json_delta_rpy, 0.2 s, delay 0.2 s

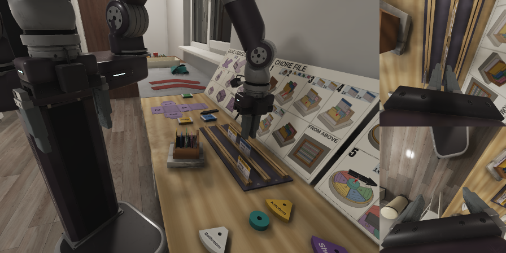R 322 -137 979, 0 0 -100, 0 100 0, 94. L 475 265 855, -1 0 -100, 61 80 -1, 13. Base. Camera 665 -261 1140, -55 71 -44, 79 62 0

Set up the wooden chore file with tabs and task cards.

{"left": {"position": {"x": 0.1, "y": 0.5, "z": -3.9}, "rotation": {"roll": 0.3, "pitch": -0.2, "yaw": 0.5}}}
